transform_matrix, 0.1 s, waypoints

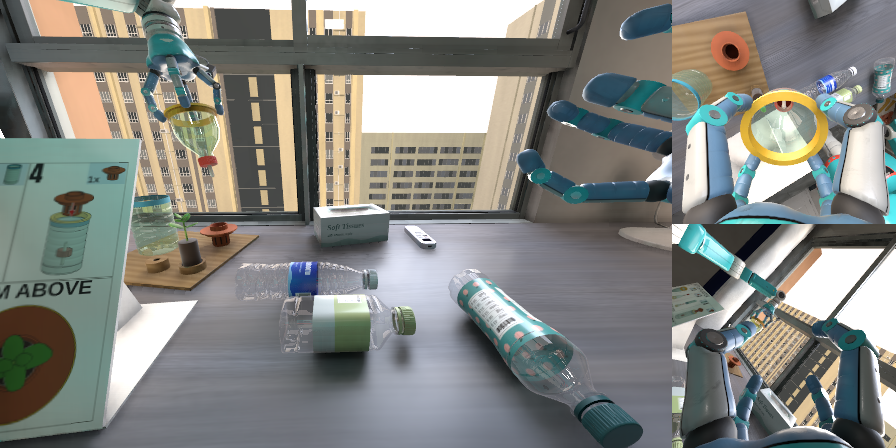R 420 -9 286, 0 91 42, 100 0 1, 79, tips 0 -46 123, 46 0 123, 0 46 123, -46 0 123. L 417 546 323, 0 -30 -95, 83 -53 17, 86, tips 0 51 123, 50 0 123, 0 -48 123, -48 0 123. Base. Head 32 18. Camera 156 49 252, 81 50 -31, 53 -85 0
right matrix: -0.008 1.000 0.000 0.420 -0.417 -0.004 0.909 -0.009 0.909 0.008 0.417 0.286; gripper: 0.079; thumb: 0.000 -0.046 0.123; index: 0.046 0.000 0.123; middle: 0.000 0.046 0.123; ring: -0.046 0.000 0.123
left matrix: 0.560 0.828 0.001 0.417 0.790 -0.534 -0.300 0.546 -0.248 0.169 -0.954 0.323; gripper: 0.086; thumb: 0.000 0.051 0.123; index: 0.050 0.000 0.123; middle: 0.000 -0.048 0.123; ring: -0.048 0.000 0.123
base: 0.000 0.000 0.000
head: 0.557 0.316

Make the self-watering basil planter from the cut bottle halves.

right matrix: -0.013 1.000 -0.001 0.421 -0.409 -0.004 0.912 -0.009 0.912 0.012 0.409 0.287; index: 0.047 0.000 0.123; ring: -0.047 0.000 0.123
left matrix: 0.363 0.932 -0.004 0.398 0.919 -0.359 -0.161 0.624 -0.151 0.055 -0.987 0.311; gripper: 0.071; thumb: 0.000 0.046 0.123; index: 0.041 0.000 0.123; middle: 0.000 -0.038 0.122; ring: -0.039 0.000 0.122
head: 0.555 0.316
